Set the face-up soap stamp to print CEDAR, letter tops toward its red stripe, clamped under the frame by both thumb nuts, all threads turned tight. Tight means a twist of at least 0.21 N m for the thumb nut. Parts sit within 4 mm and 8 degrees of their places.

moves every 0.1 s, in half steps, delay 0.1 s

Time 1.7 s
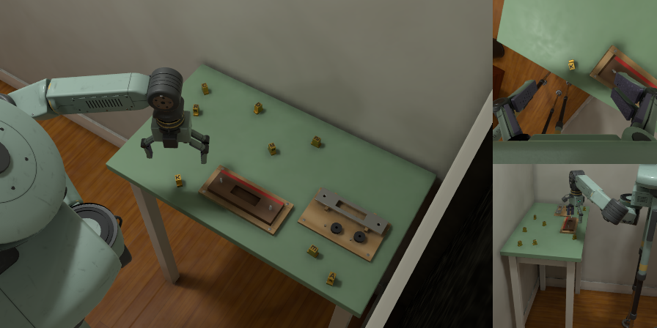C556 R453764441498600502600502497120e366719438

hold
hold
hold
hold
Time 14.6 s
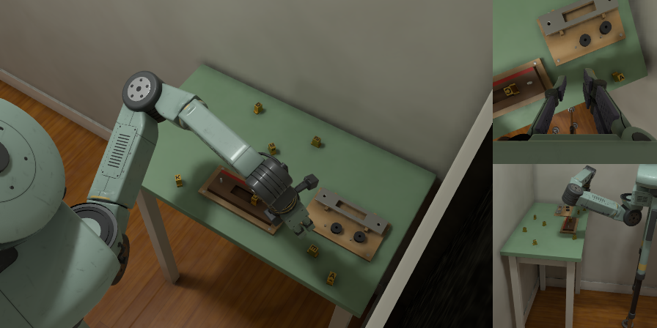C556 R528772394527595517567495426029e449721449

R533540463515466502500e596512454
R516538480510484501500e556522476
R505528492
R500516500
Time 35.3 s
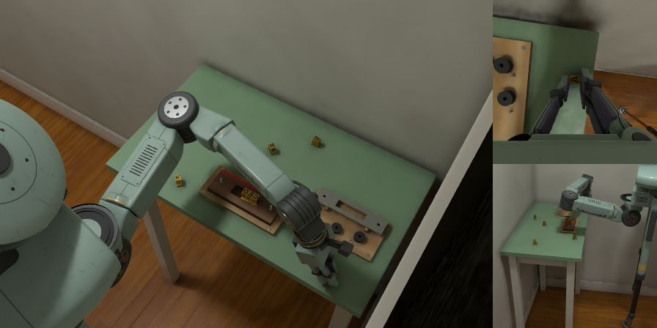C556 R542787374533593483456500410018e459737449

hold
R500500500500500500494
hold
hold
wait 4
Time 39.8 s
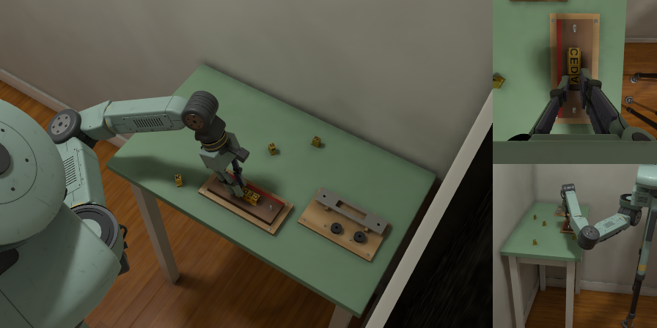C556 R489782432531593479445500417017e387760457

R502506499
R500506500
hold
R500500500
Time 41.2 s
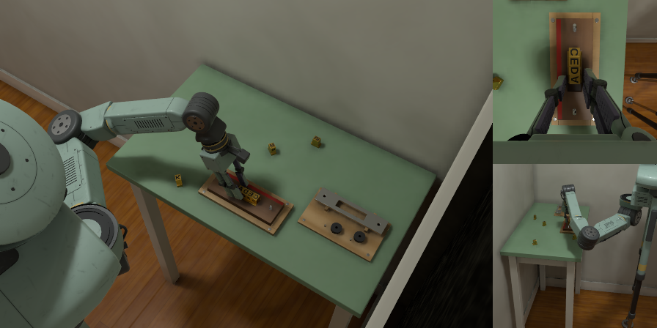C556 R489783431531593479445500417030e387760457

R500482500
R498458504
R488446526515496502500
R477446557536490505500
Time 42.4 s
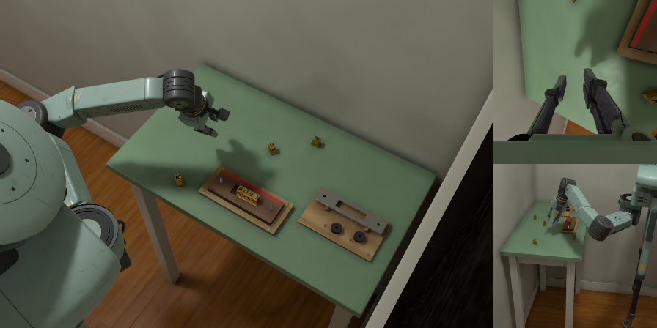C556 R469771477519593532472537411030e372742449

R453502598464478499500
R455504594450482503500e527490513
R463520580457486503500e533484515
R471536566473490503500
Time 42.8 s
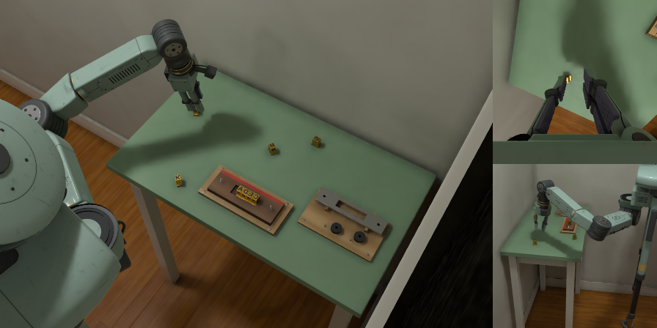C556 R459772497515599504485507401030e376741451

R482542542487494501500
R493536519496498500500
R498522504
R500510500
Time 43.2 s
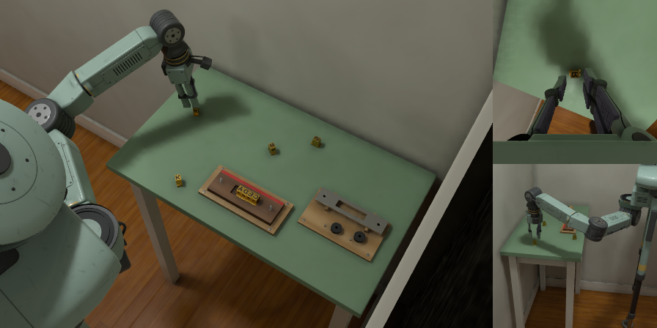C556 R456779503514599498487499401030e378744453

hold
R500502500
hold
hold
R503516498501498502500
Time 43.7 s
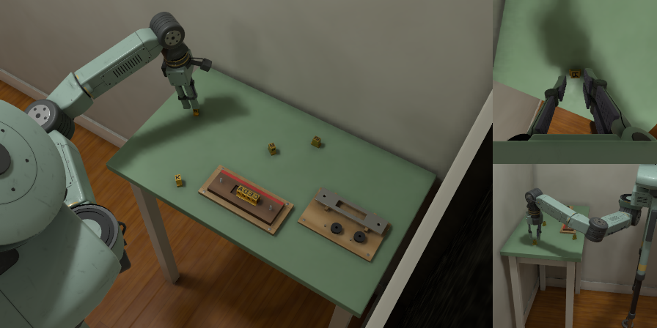C556 R456780503514599498487500401030e378745452

R503532498499496503494
R502532499
R502520499
R501512497
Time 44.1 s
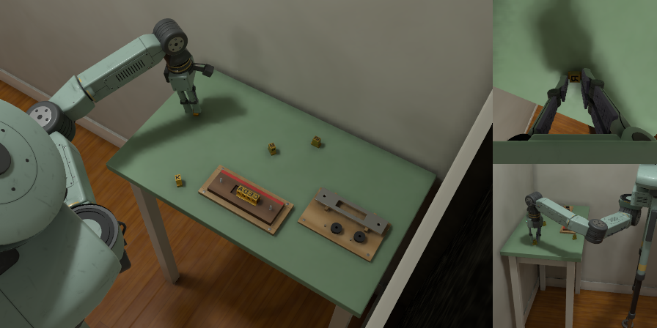C556 R457786502513599498489500401023e377747453

hold
hold
R500498500500500500490
hold
hold
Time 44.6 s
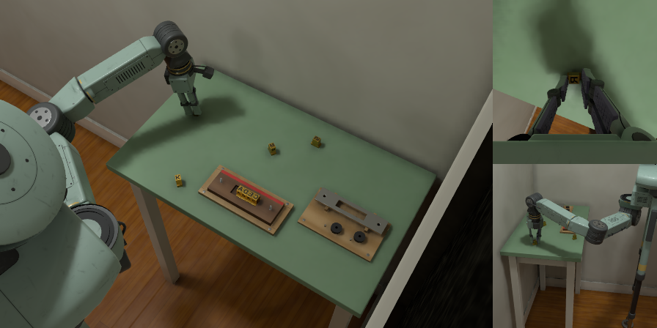C556 R457787502513599498489500401022e377748453

hold
hold
hold
R500500500500500500494
hold
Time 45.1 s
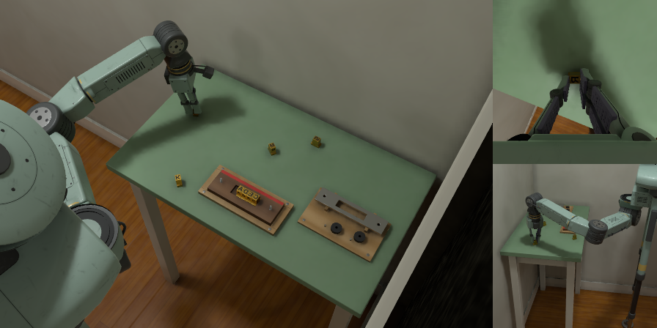C556 R457787502513599498489500401017e377748453

hold
hold
hold
R500478500
R500450500502500499500
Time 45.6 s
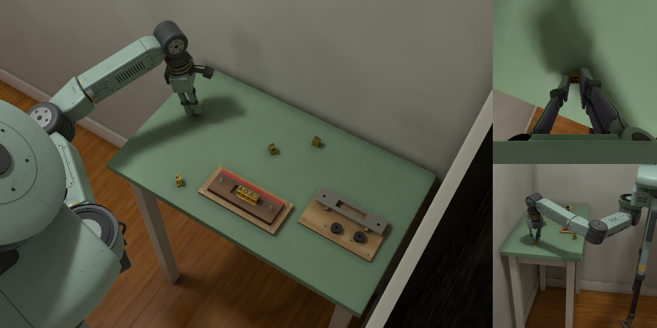C556 R457787502513599498489500401017e377748453

R502420496506504498500
R506410487513508501500e496434486
R518432460532512501500e473430472
R532464430548514501500e452450462
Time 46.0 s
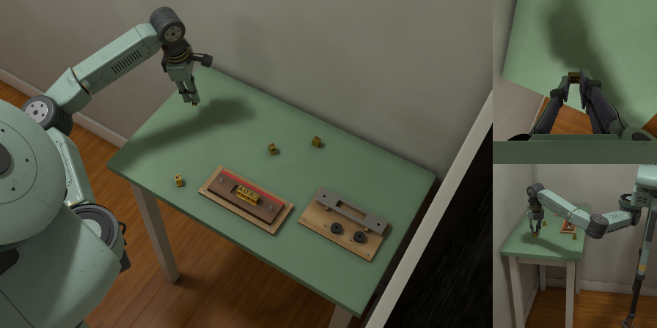C556 R458772501513599503486505401017e378738451

R538486410548516498500
R540496406538520497500
R541500403521520499500
R545500398503520501500
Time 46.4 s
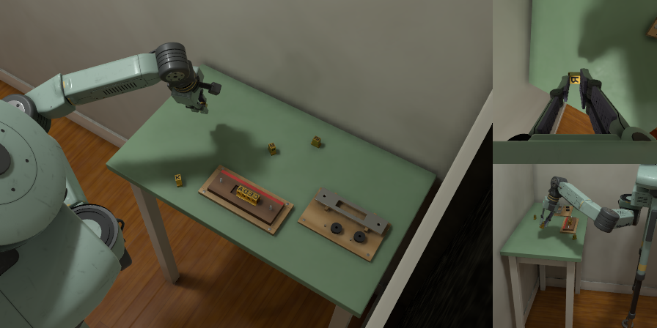C556 R466767481517592537472540413017e369729444

R544500397491522501500
R543500400485522502500
R541500401467520507500
R542500398451518512500
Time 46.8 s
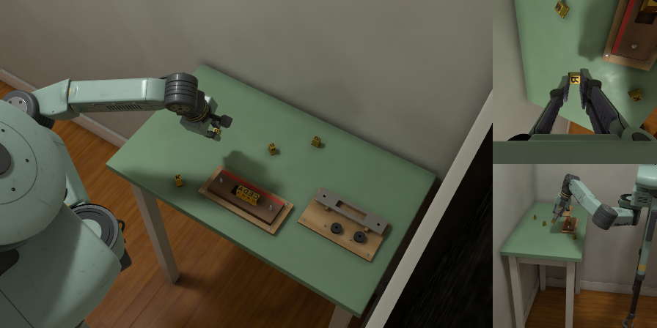C556 R476767458520594527458533415017e377727448

R540504402453516515500
R539510404461514513500
R529534430476510508500
R517556459490508504500
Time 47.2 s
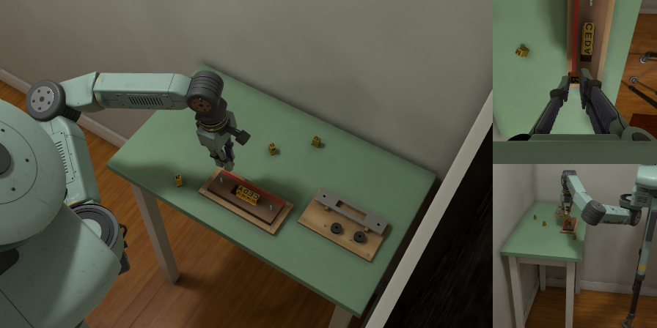C556 R484769437512599495447502415017e391728454

R508550483
R501532494
R500516500
R501508502
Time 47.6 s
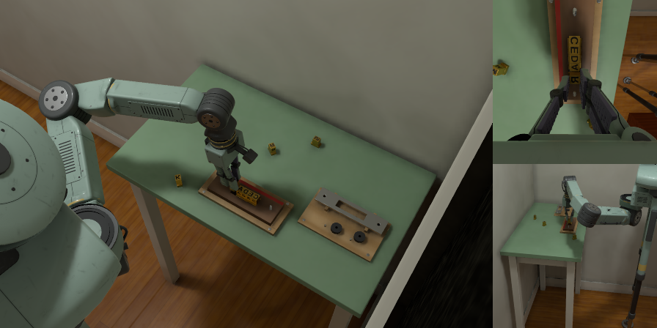C556 R486778433511599493445500417017e391732455

hold
R500500500
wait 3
R500500500
R502502499
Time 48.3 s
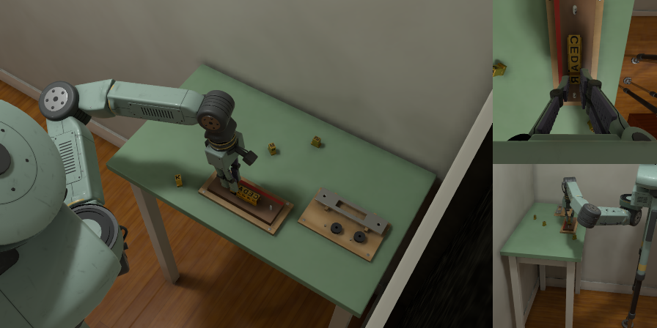C556 R486779434511599493445500417017e391732455

R502504499
R502506499
R500508500
R500510500
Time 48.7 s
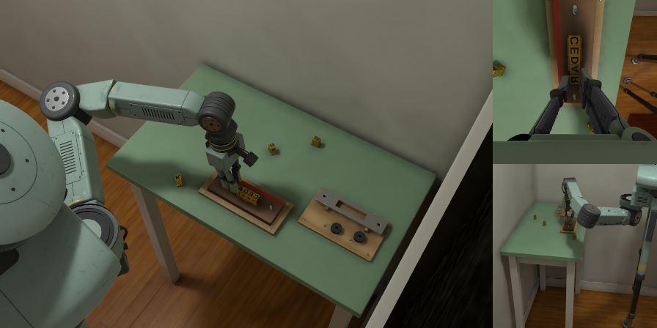C556 R486780433511599493445500417017e392732455

R500510500
R500508500
R500506500
R500506500
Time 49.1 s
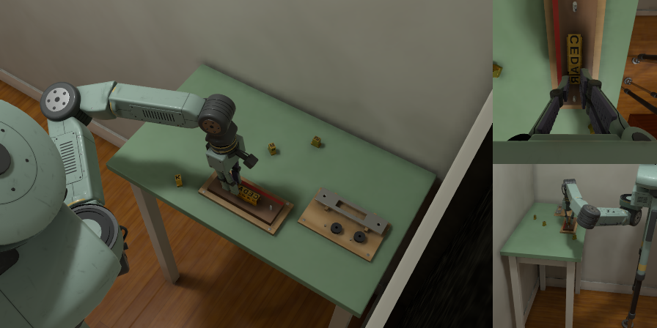C556 R486782433511599493445500417017e392733456

R500506500
hold
hold
R500500500
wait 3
R500500500500500500513
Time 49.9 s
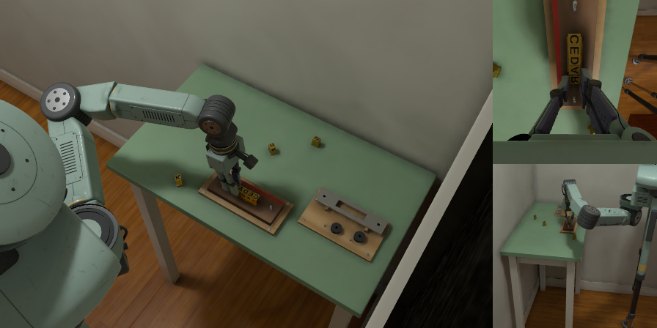C556 R486783433511599493445500417017e392734456

hold
hold
hold
R500492500
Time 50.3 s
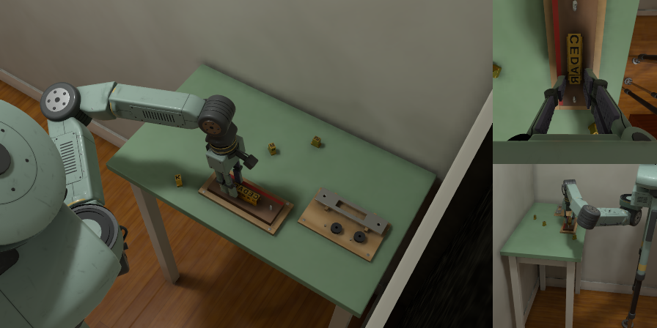C556 R486783433511599493445500417030e392734456

R503472501
R515452498505500497526
R544446491517500489500
R574454486529500482500
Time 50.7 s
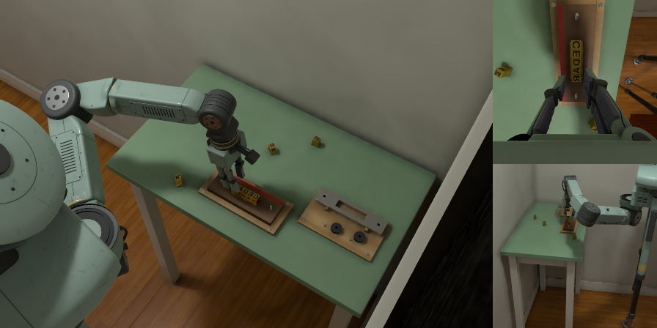C556 R491774433515599498445507417034e395728455

R594474481535500473500
R605492479530500469500e575496510
R607500478517500475500e588518516
R610502476504500483500e594508507
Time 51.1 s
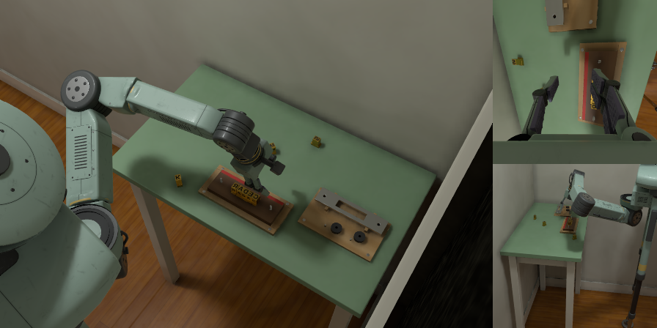C556 R513770428533593518449534421056e412724456

R610500476498500489500e596502499
R607500475495500496500
R604502474488500510500
R601502476483500525500
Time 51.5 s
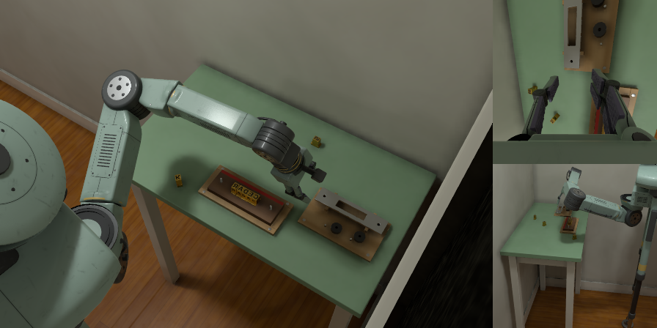C556 R536770423533593514449530419056e436724454

R595504478481500538500
R584508480482500542500
R568524481488500534500
R554542485495500522500
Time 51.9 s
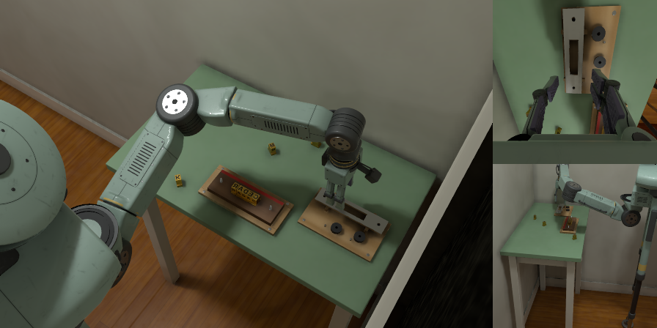C556 R553772419508600502445505417056e460725445

R532544491498500511500e546516471
R513534499
R504518502
R501508502
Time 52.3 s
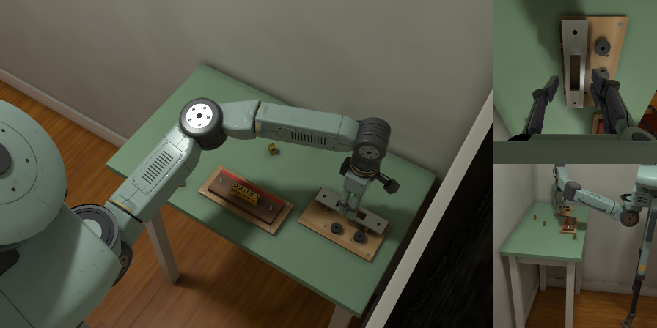C556 R560780417500600500444500417056e472729438

hold
hold
hold
R499518498500500500497
R498536497500498500492
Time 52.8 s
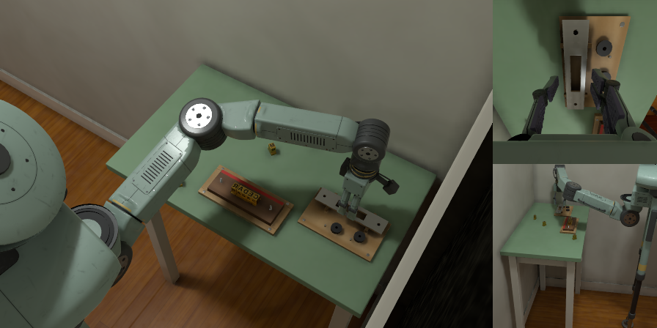C556 R560780417500600500444500417056e472729438

R499536498
R499524498
R499510498
R500504500
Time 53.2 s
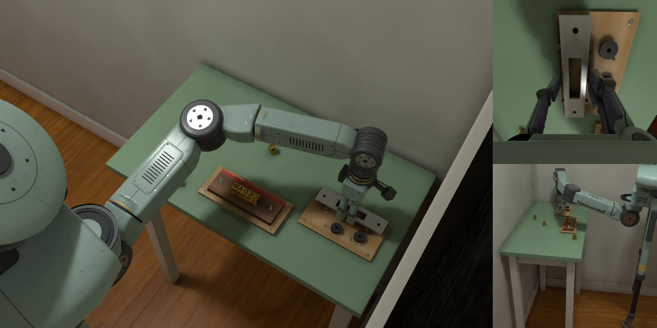C556 R559787417500600500445500416048e472732439

hold
R500500500500500500487
hold
hold
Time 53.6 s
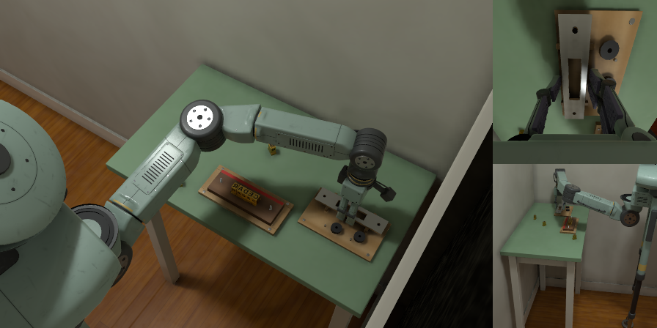C556 R559787417500600500445500416047e472732439

hold
hold
R500500500500500500491
hold
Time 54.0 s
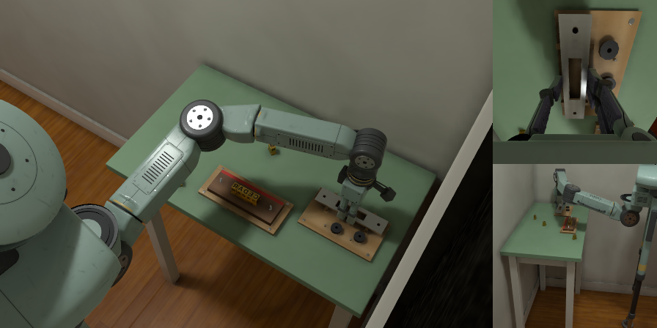C556 R559787417500600500445500416041e472732439

hold
R500474500
R496448500503500498500
R473434505514500491500
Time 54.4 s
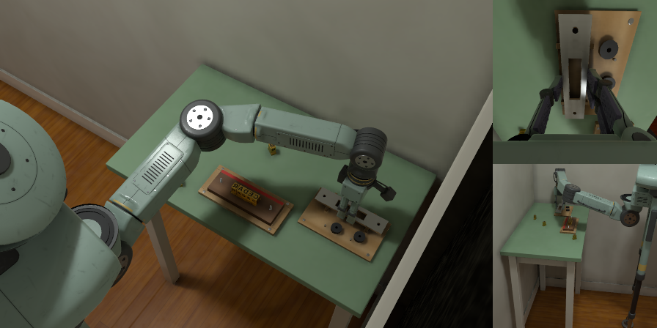C556 R559785417500600500445500416041e472731439

R446438513527500483500
R420460520537500477500e409462543
R402488521537500477500e402500555
R391500522524500485500e400518556
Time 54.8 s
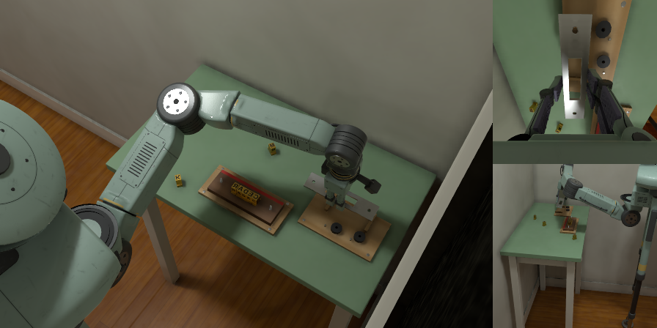C556 R546773420515596522447527420041e452722447

R385500520e400512544
R383500521494500506500e399512535
R387502519484500512500e405522529
R392502516469498522500e410518522
